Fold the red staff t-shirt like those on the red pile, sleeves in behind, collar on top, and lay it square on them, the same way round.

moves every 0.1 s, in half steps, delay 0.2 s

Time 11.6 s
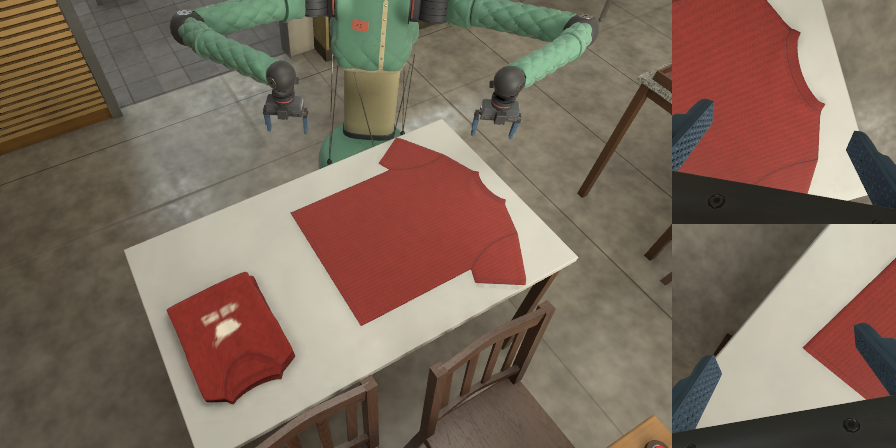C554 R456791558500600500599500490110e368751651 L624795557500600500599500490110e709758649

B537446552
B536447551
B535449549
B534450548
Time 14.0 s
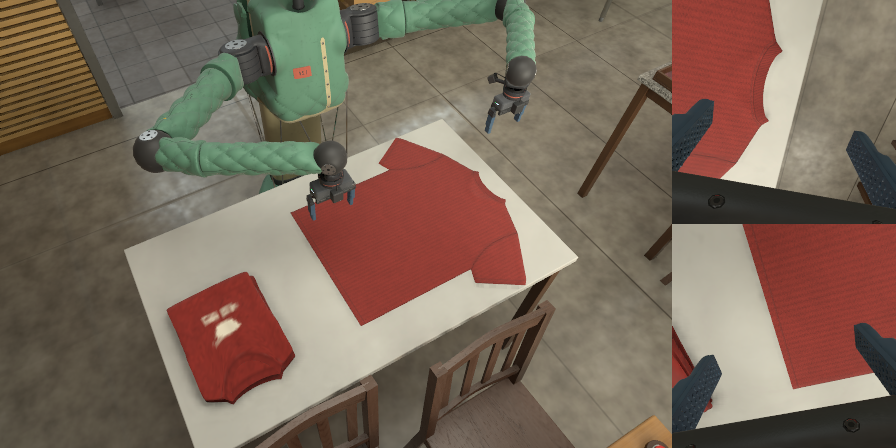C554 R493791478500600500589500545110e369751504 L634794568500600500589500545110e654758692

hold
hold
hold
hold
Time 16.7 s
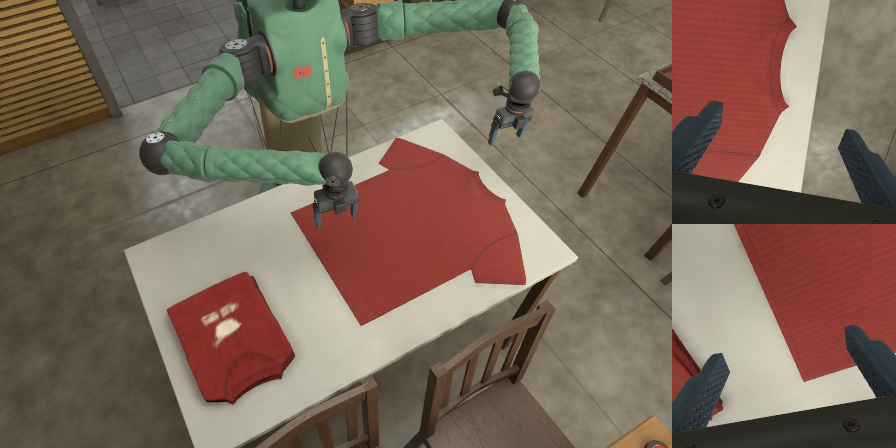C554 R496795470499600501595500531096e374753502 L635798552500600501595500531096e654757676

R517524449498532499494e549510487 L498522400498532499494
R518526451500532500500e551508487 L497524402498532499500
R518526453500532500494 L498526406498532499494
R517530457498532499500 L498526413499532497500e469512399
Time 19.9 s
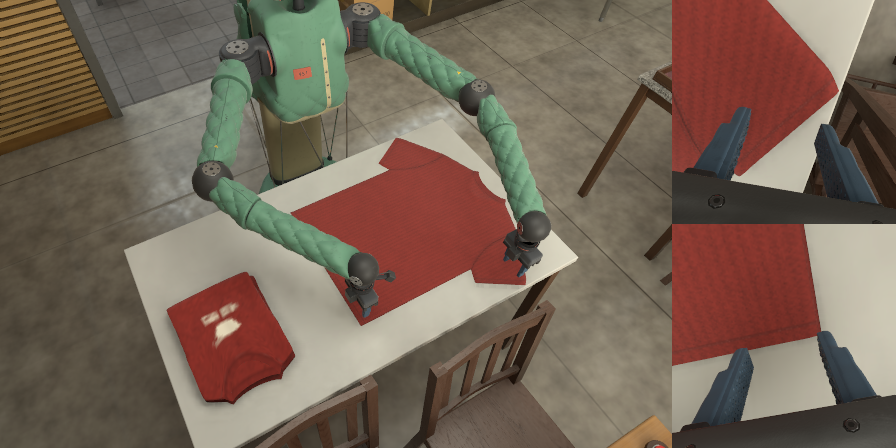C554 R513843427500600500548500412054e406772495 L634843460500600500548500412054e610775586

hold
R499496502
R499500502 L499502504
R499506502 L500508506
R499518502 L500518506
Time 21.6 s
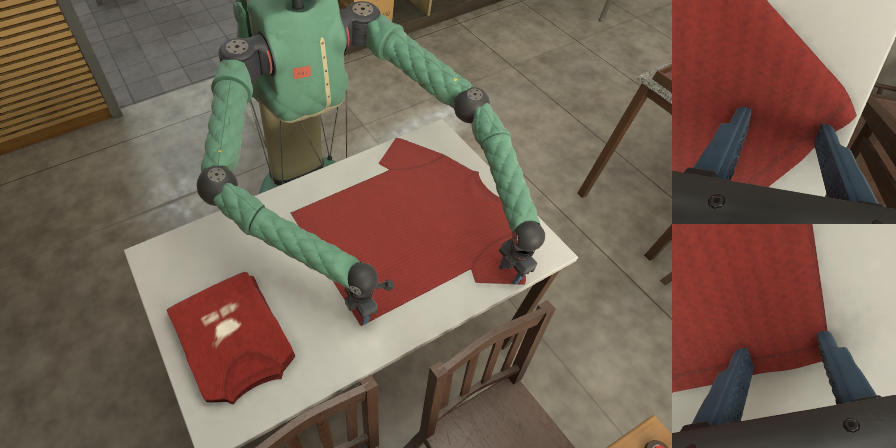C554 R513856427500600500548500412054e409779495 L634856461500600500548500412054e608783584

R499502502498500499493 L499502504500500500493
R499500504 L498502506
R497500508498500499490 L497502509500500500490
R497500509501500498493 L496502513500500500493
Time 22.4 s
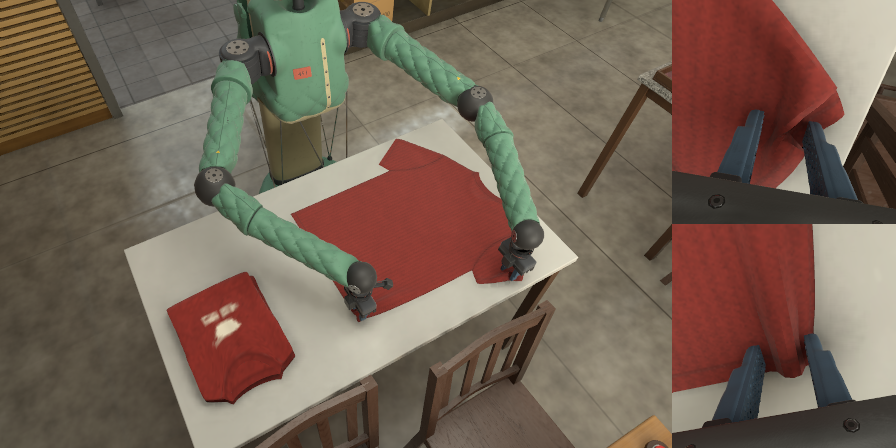C554 R513856428500600500548500412034e406779495 L634856462500600499548499412034e611783587

R495500509500500500493 L494502511500500500493
R495502509 L494502511
R497502509500500500494 L496502511500500500493
R497500509 L497502509
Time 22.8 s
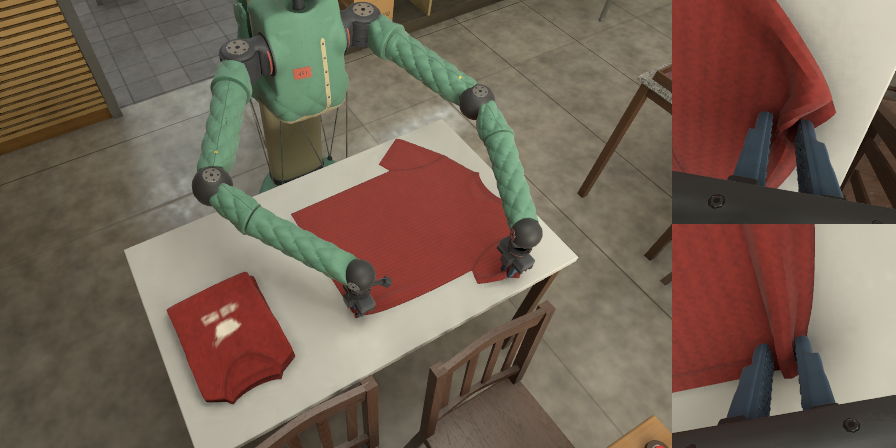C554 R512856429500600500548500412020e404778496 L633856463500600500548499412020e614782589

R497502509500500500494 L497502509502500501495
R497502509 L494502511
R497502509 L494502511500500500495
R495502509500500500495 L494502511
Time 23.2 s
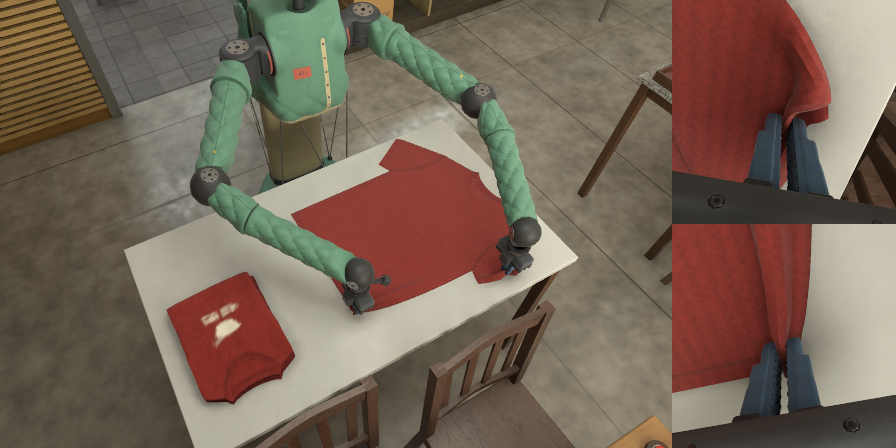C554 R511856431500600500548500412007e403778496 L633856464500600500548500412007e615782590

R495502509 L497502509
L497502508
hold
hold
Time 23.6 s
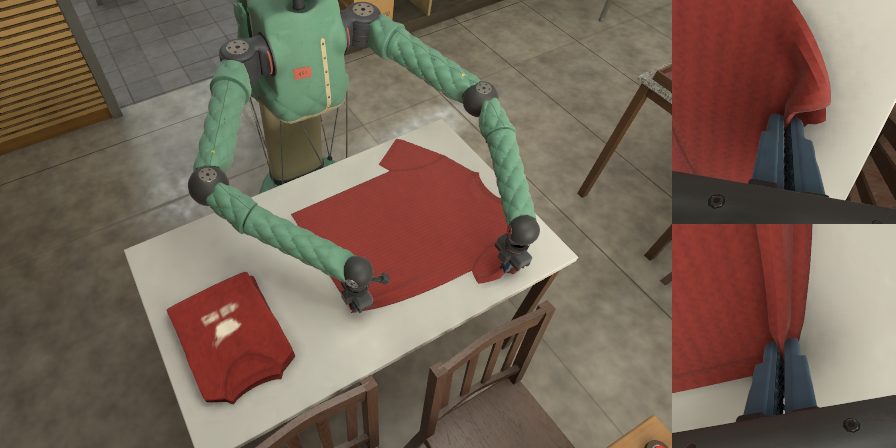C554 R511856432501600500548500412003e402778496 L632856466500600500548499412003e616782592

R499502504
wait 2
R499500504 L498496506
R499498504498500499500 L497490508500500500500
R498494506496500499500 L497478509496500499500
R497488508494500498500 L494464513495500496500
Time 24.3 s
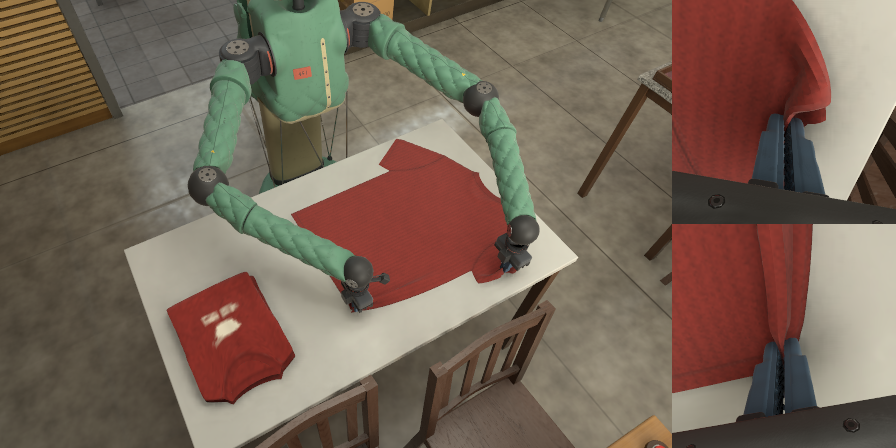C554 R511856432501600500548499412003e401778496 L632856466500600500547500412003e617782593

R495480509493500496500 L489452520493500496500
R494476511491500495500 L487442525492500497500e517480518
R494474511491500495500e496496501 L483436532491500497500e524472529
R494474513491500495500 L478434539489500494500
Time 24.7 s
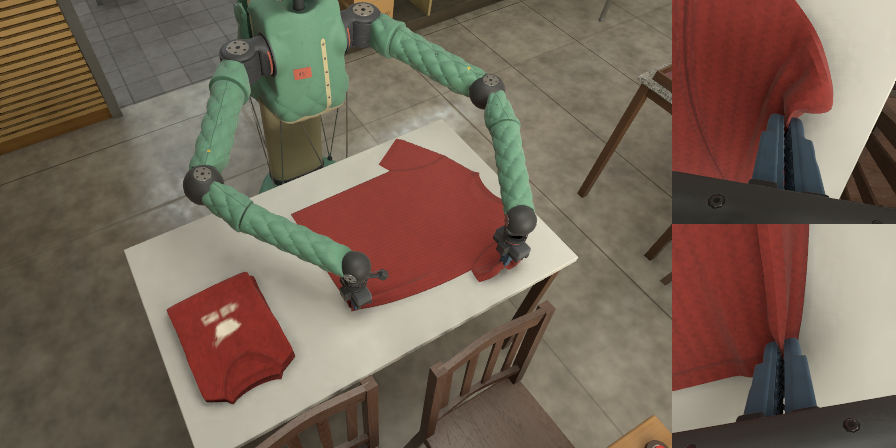C554 R510853433503600494548494412003e397777496 L630847470503600495547494412003e624776600

R493472515489500494500 L475432549489500494500
R492480518489500494500 L473442554491500497500
R490478518489500494500 L471444556489500496500
R489480520489500494500 L468452559489500494500e528482549
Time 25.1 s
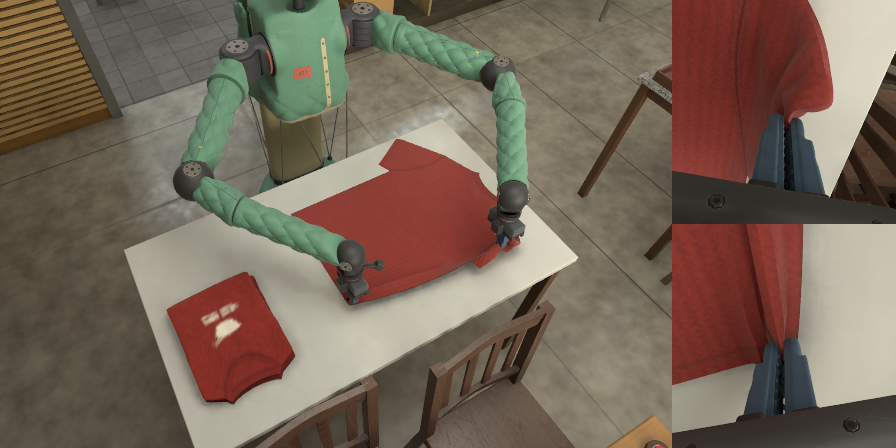C554 R508848436507599487547485413003e390773497 L625833479508599487547485413003e634769614

R489484520488500492500 L466460563489500494500e526484549
R489484521488500492500 L465464566491500495500e524490548
R487486521489500494500 L464476568491500495500e522496547
R489490521489500494500 L462482569489500494500
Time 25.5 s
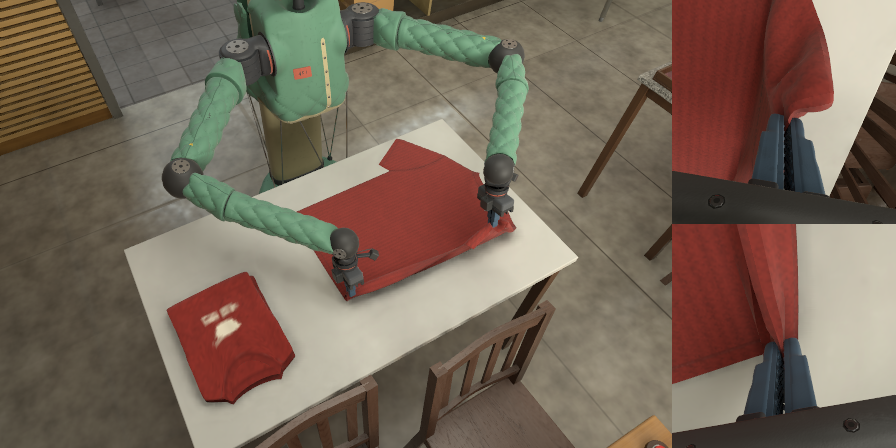C554 R506845440512597479546475415003e382772498 L618825492512597479546475415003e642764628

R489494521489500494500 L462494569489500494500
R488496523489500494500 L462500569489500494500
R488500523489500494500 L464510570491500497500
R489502521489500494500 L464518568491500497500e514514541
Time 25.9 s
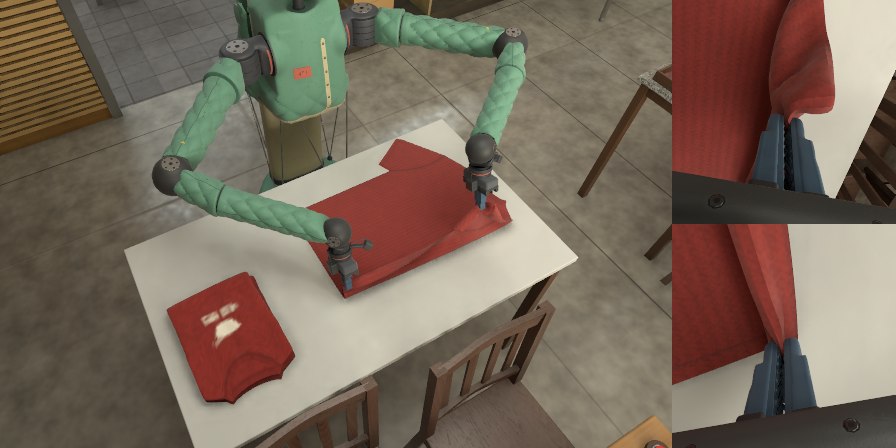C554 R504844445516594471545467417003e375772500 L610823507517594471544466417003e647764642

R489504521489500494500 L466528564489500494500e511516535
R489508520487500494500 L467534561489500494500e510522533
R490512518487500494500 L468542557489500494500e509524530
R490514518489500494500e488516504 L471548554489500494500
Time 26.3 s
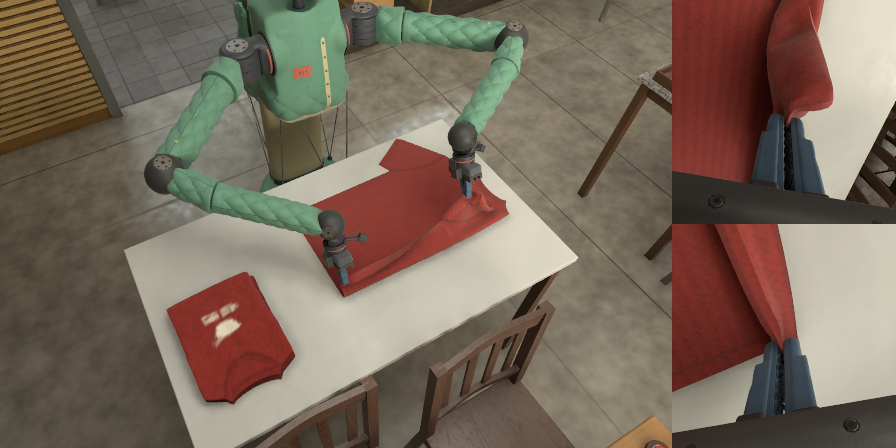C554 R501845449519591464544459420003e371772501 L603828520520591464543459420003e650765650

R490514516490500492500 L475554549489500494500
R493514515489500494500 L475558542489500494500
R496516513489500494500 L480556535489500494500
R495512509491500495500 L486552529491500495500
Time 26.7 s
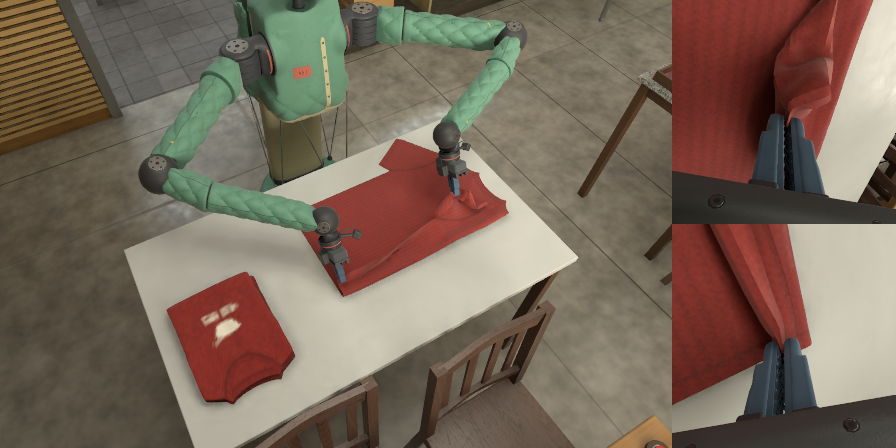C554 R500848452524587457541451423003e366775503 L597839530523587457541451423003e652770658

R496512507493500496500 L491542520493500496500
R496510505493500496500 L491532514495500496500
R497506503 L495522509494500498500
R497500503 L498512506496500499500
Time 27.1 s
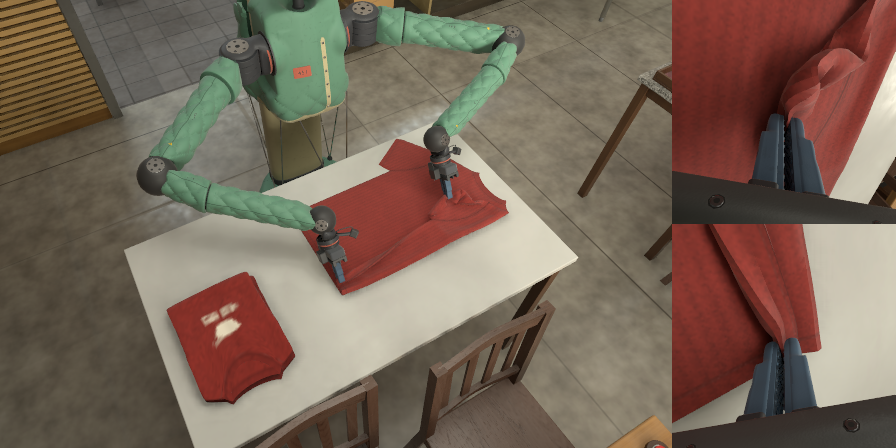C554 R499852454526584452540445426003e363778504 L594850536526584452540445426003e653777662

R499498504498500499500 L499504504
hold
hold
hold
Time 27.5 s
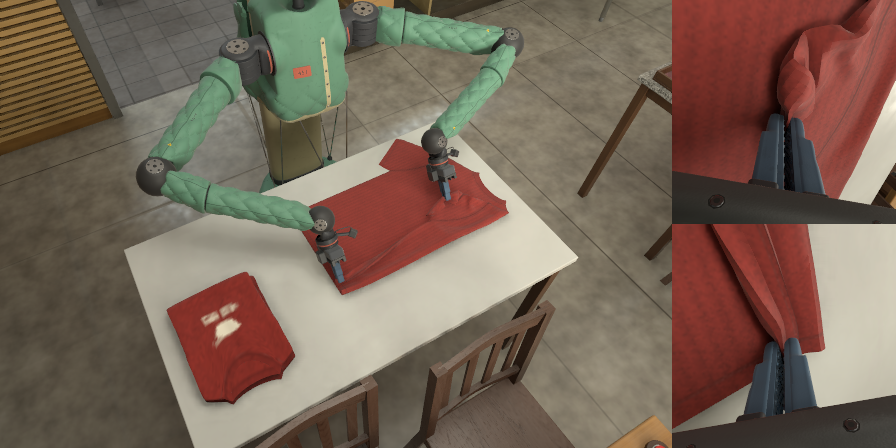C554 R499853454527582450539443427003e362779505 L594853536527583450539444427003e653780663

hold
hold
R500498500 L499494504
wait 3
R497498503503500503515 L497498503504500501515
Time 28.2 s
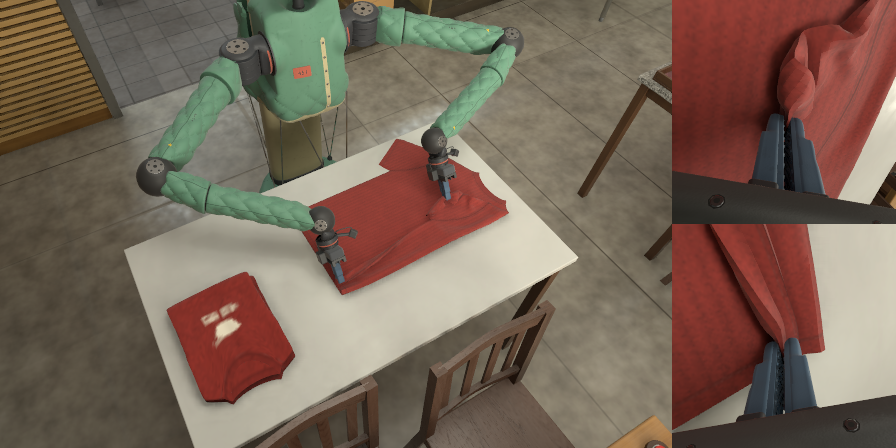C554 R499853454527582450539443427003e362779505 L594852537527583450539444427003e653779663

R496496507509500505526 L496496507509500505526
R495496509516500508500 L494496511516500510500
R494496513521500511511e529482489 L494496513521500511532
R493496515525500515500e534482486 L494494513525500513500e494484473
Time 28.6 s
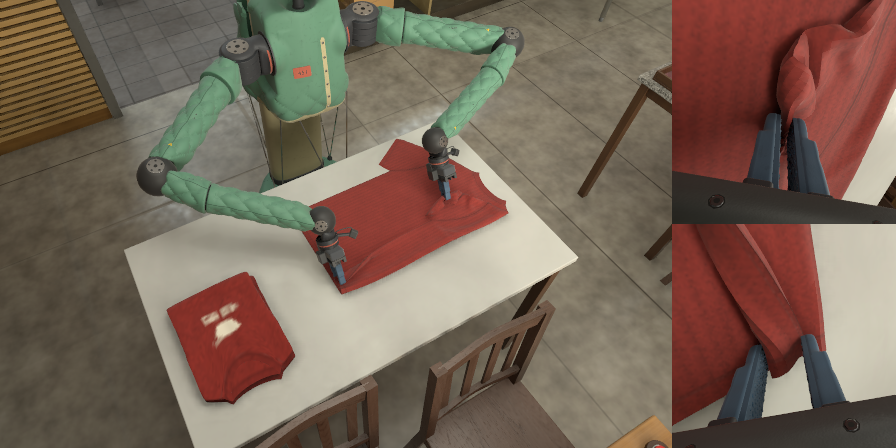C554 R498853454525585454541448425029e363778504 L593852538525585454541448425018e653779663

R493496515525500515500e526496492 L494494513523500512500e496482473
R494494511520500511500e524496491 L492494510518500510500
R495496509513500506500 L493496508512500508500
R496496505 L496498507507500504500
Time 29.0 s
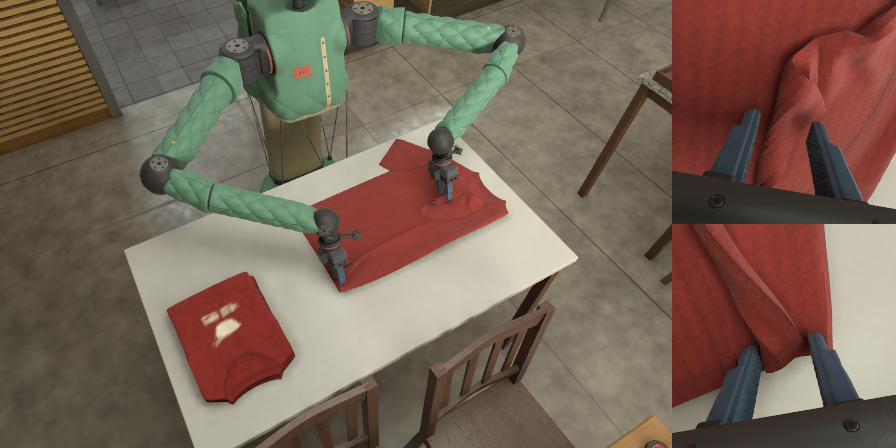C554 R497852457516594471545467417040e368774503 L592852540516594471545467417040e652775659

R497494503502500501500
hold
hold
hold
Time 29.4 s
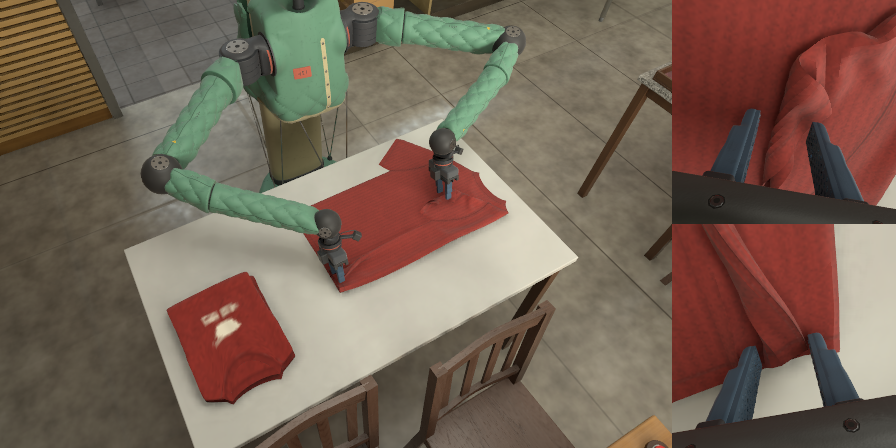C554 R497852458515595474546470416040e368774502 L592852541514595474546470416040e652775659

hold
R499502504512500508500 L501502503513500506500
R496506507525500515500e531504489 L503504505525500513500e493494466
R497506508530500517500e549504485 L503506503530500517500
R497506509528500516500 L500506506528500516500
R495500515521500511500 L496502513521500511500
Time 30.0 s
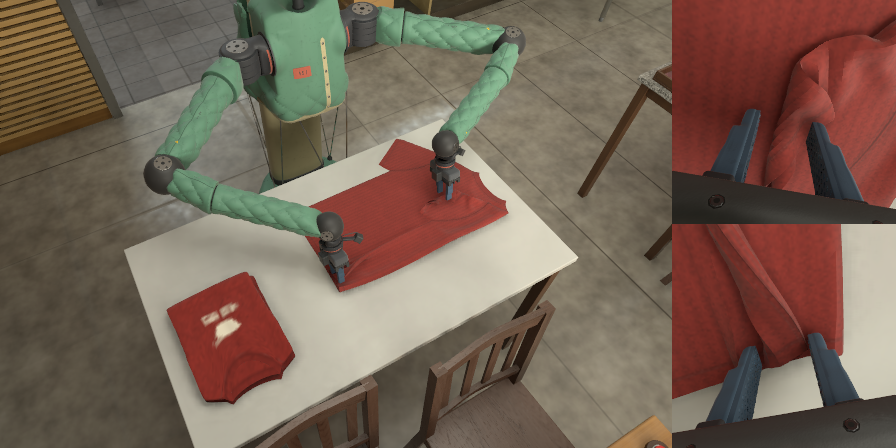C554 R496853458510598482547480414040e371774501 L592853541510598482547480414040e652774657

R491496520516500508500 L492498523515500507500
R487496521513500506500 L489496528513500506500
R487498521511500506500 L489496526511500506500
R489498520510500508500 L490498524511500506500
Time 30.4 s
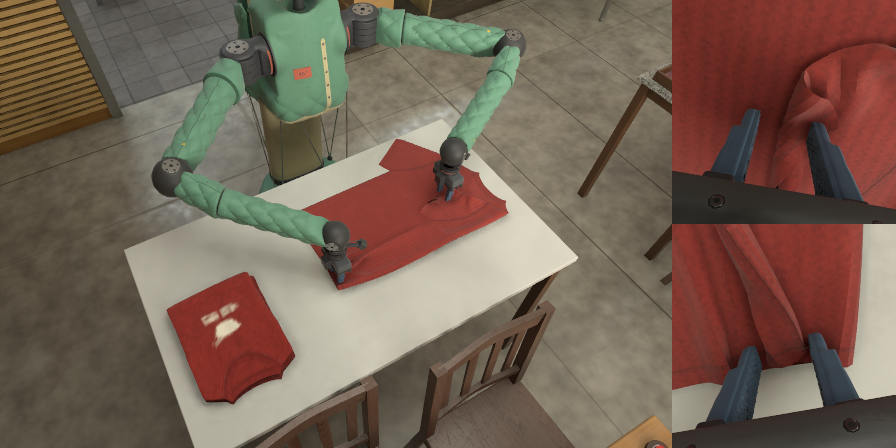C554 R495854461501600500548499412040e376774500 L592854543501600499548499412040e651774653

R490498518510500508500 L489498526511500506500
R489498521507500504500 L489498528507500504500
R487498525 L488498530
R487496527 L487498532e499498502
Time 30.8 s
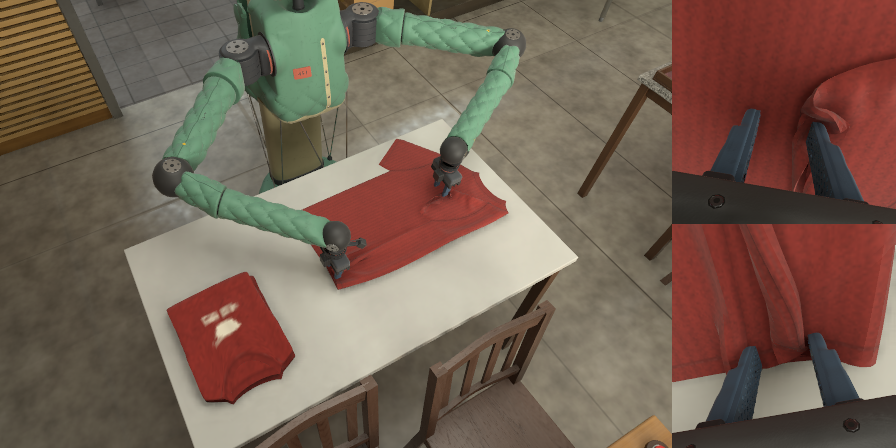C554 R493854465496600507548509412040e377774500 L589854549496600507547508412040e651775654

R485496525 L487496532
R486498523 L486496529
R486500523 L486500529
R488498523 L486498529
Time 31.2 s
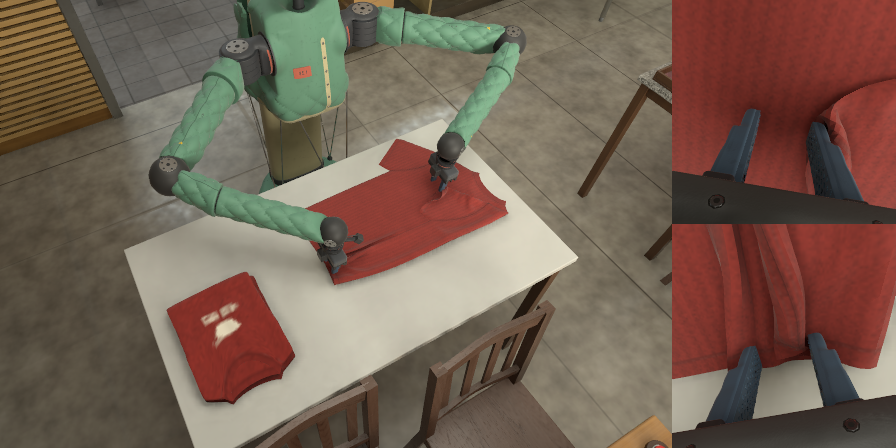C554 R490854470495600508548510413040e374773501 L587854555495600508547509412040e652774658

R487496525 L487496532
R486488529 L485486533
R484480528 L484480528
R489482520 L490484518
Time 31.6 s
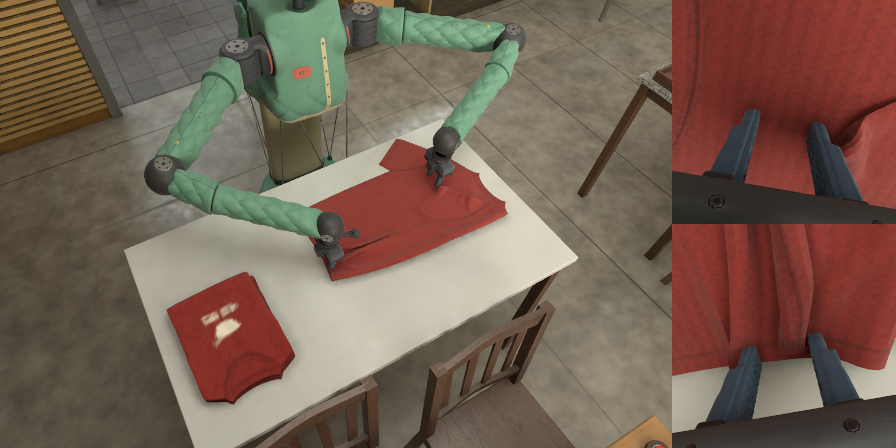C554 R488854476495600508548510413040e369773502 L584854562495600508547509412040e653774663

L496494507
hold
hold
hold
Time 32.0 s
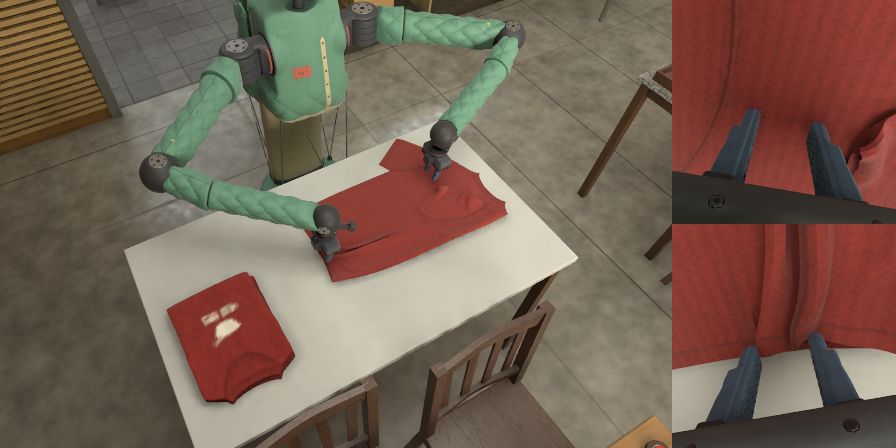C554 R486851479495600508548510413040e367773503 L582851565496600508547509412040e653774665

hold
hold
R499488502e512490496 L499488502e498490487
R499474502e512476496 L499472502e498476489
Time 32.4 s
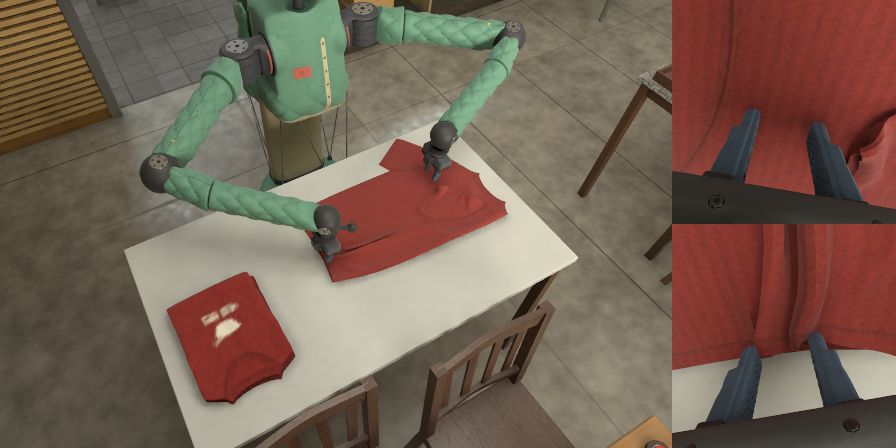C554 R486852479495600509548510413040e367773503 L582852565495600509547510412040e653774665

R499456502e509468497 L497456501e498466489
R497448501e509464497 L497448501e498462489
R497454501e510466495 L499454502e500464487
R499458502e512466496 L500458500e498464489
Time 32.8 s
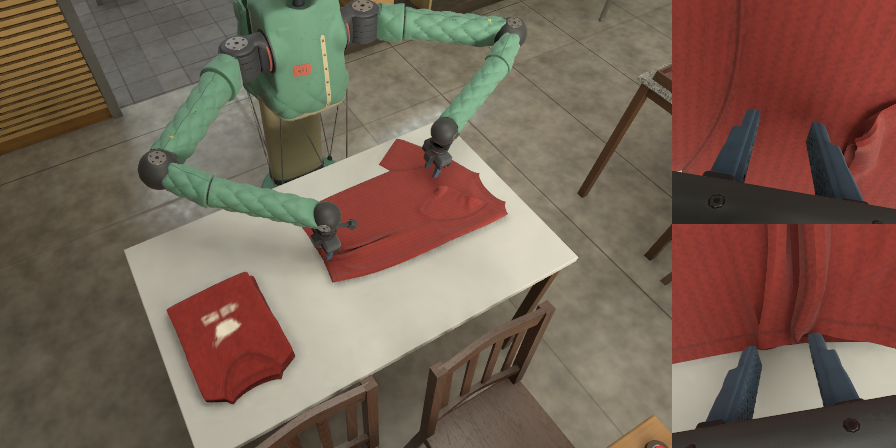C554 R486845479495600509548510413040e367765503 L582845565495600509547510412040e653766665

R500456500e512462496 L500456500e498462489
R500454500e512462496 L499454502e498460489
R499454502e512460496 L499452502e498458489
R497460503e512462496 L497458501e498462487
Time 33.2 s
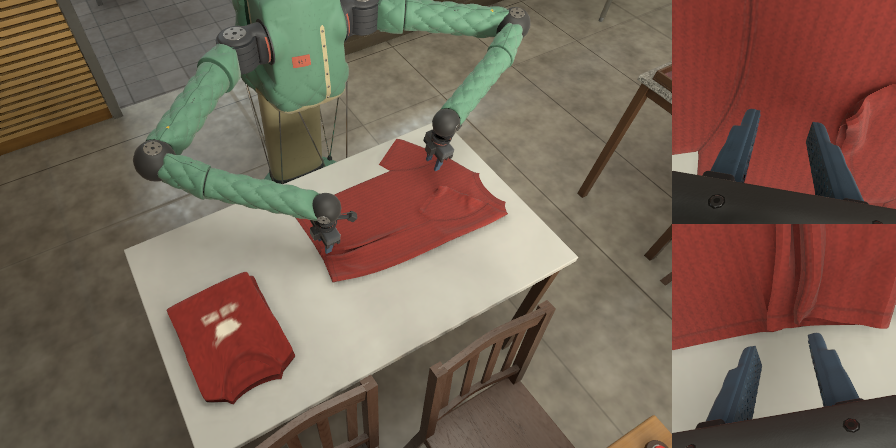C554 R486836478495600509548510413040e367756503 L582836565495600509547510412040e653757665

R497472501e512474496 L497472501e498472487
Re513494494
hold
L499498502
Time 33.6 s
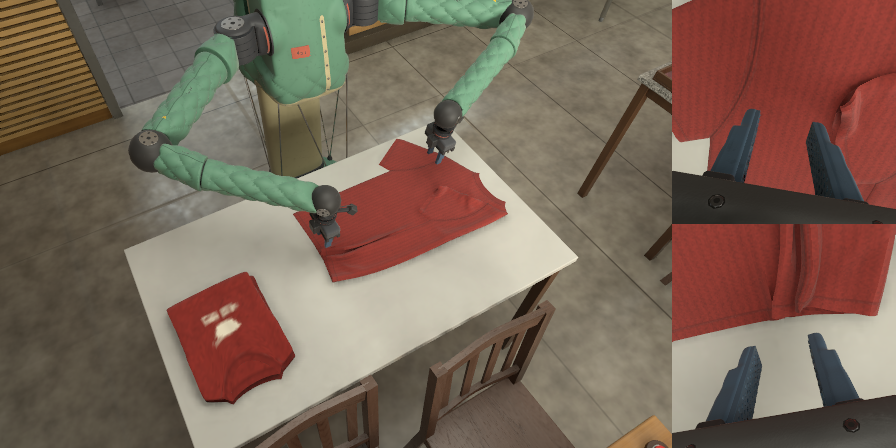C554 R486829479495600509548510413040e367750503 L582829565495600508547510412040e653751665

hold
hold
R499492504 L499494502
R499482502e512490496 L499482502e498492489
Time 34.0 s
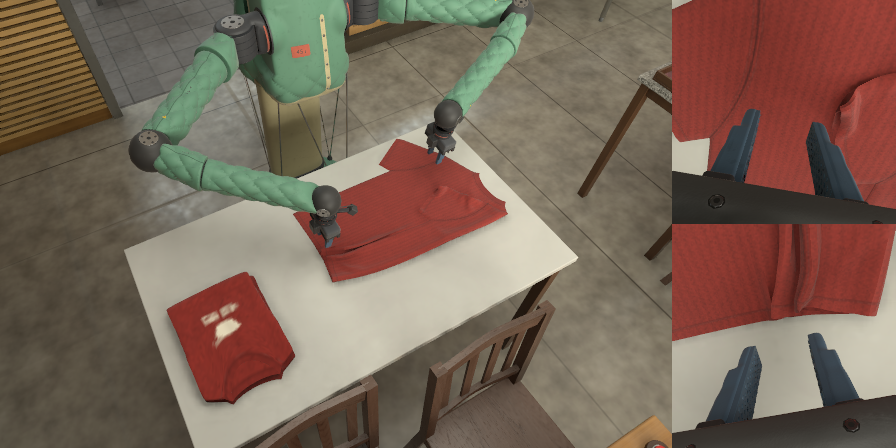C554 R486829478495600509548510413040e367750503 L582829565495600509547510412040e653750665

R499468502e512474496 L497466501e498474487
R499452502e512466496 L497452501e498464489
R497448503e509462497 L499448502e498462489
R497450501e512462496 L499450502e498462489
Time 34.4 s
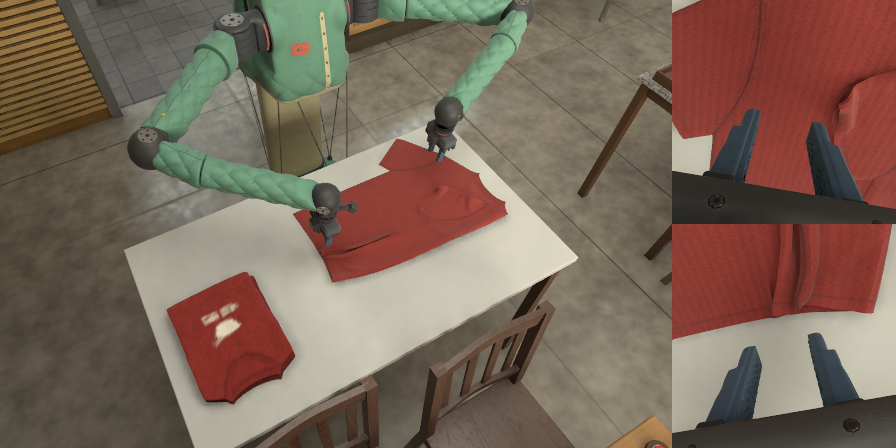C554 R486824479495600509548510413040e367744503 L582824565495600509547510412040e653745665

R499454502e512462496 L497452501e498460487
R499458502e512462496 L497458501e498460487
R499470502e513468494 L499470502e499466485
L499486502
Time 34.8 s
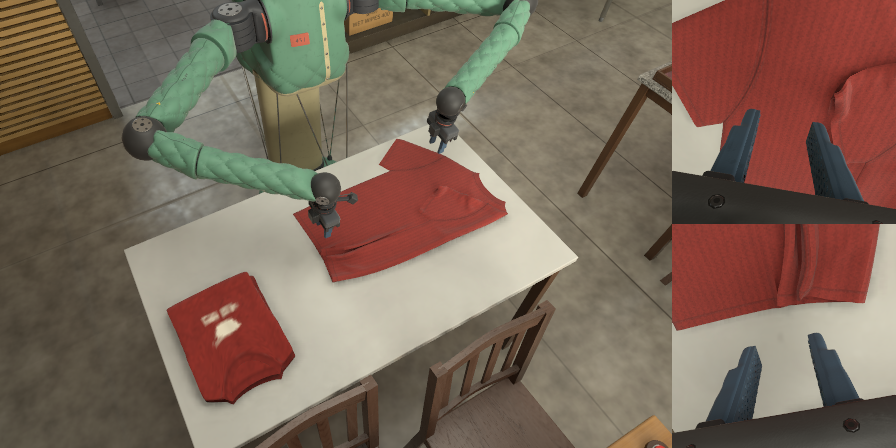C554 R486815479495600509548510413040e367737503 L582815565495600509547510412040e653738665

hold
R497496501
hold
hold
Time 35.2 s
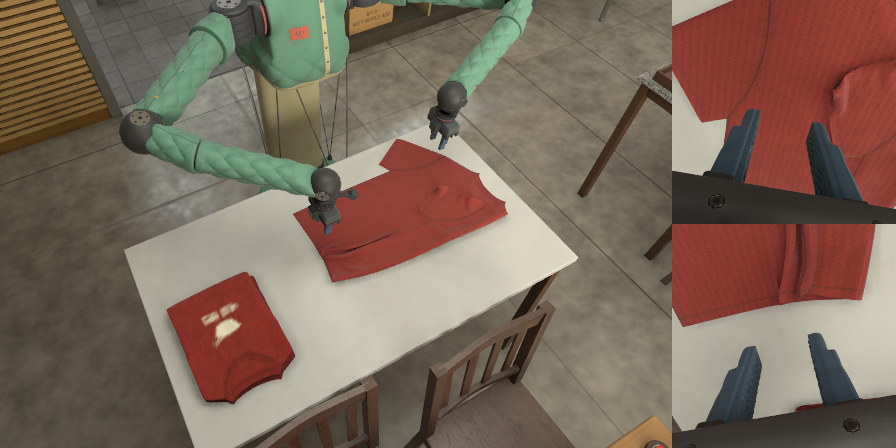C554 R486812479495600509548510413040e367732503 L582812565495600509547510412040e653733665

R501502498 L496496505
R504512493 L495498509
R508526484498500499500 L491502514
R513536475497500497496 L489506520
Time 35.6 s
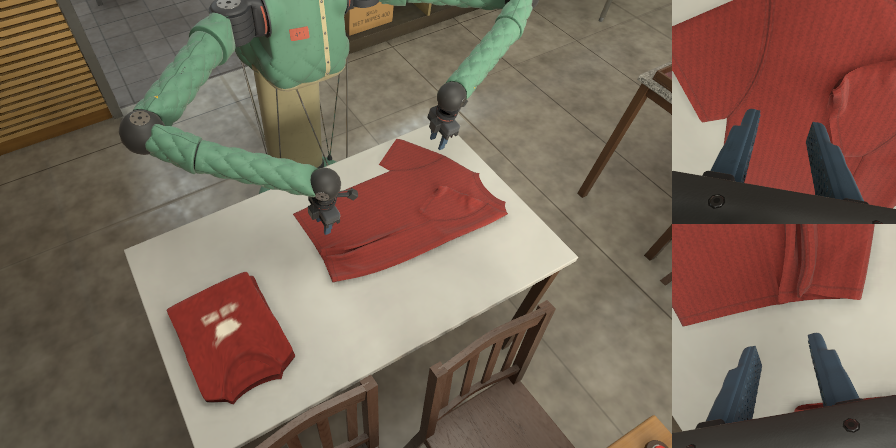C554 R486812478495600509548510413040e367732503 L582812566495600508547510412040e653733665

R517550470497500497500 L485508527
R518562466496500499494 L478510533498500499500
R518572466494500498500 L476514539
R515576467495500496497e546536490 L473518544499500497500
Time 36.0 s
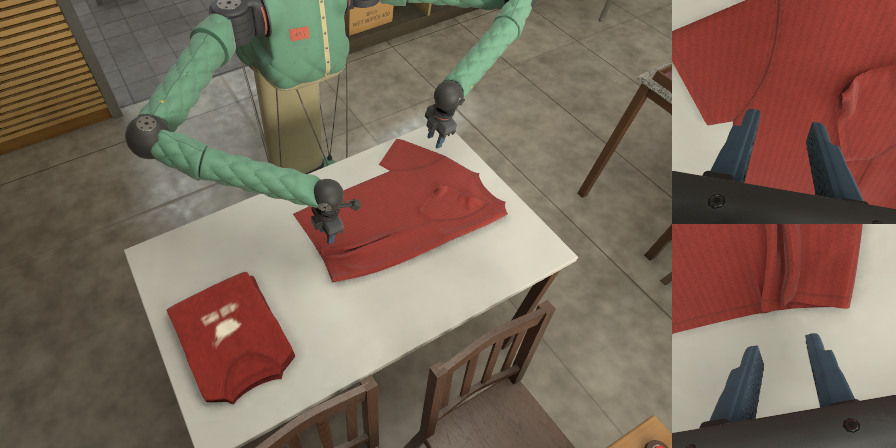C554 R489822472496600507548508412034e373738501 L579814570495600508547509412040e654735668

R514578471495500496500 L472520545
R510576476495500496500 L473520544498500499500
R508572484495500496500 L473522542498500499500
R506566489494500498500 L473522542498500499500
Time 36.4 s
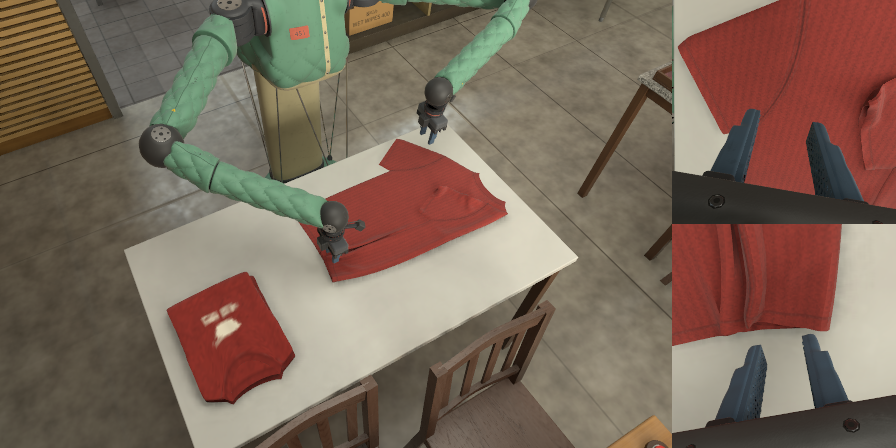C554 R493837466498600505548505412031e378743500 L575817578497600507547508412040e654736670

R503554492494500498500 L474524540498500499500
R501542496 L474526540498500499497
R500528500 L477524537496500499500e497514501
R499516502499500497500 L477524537e499510502
